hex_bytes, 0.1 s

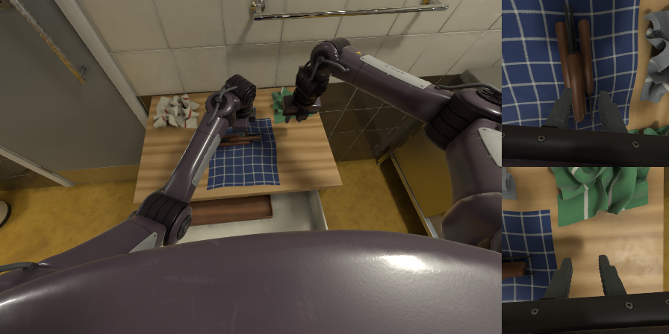R 151 571 501, -3 97 26, 99 1 10, 34. L -32 587 470, -2 98 20, 7 -19 98, 34. Base. Camera 787, 0 88 47, 100 0 0

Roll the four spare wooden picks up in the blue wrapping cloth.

83C7D9811800800800B1C84E8248077E280B8D4B1C800800800
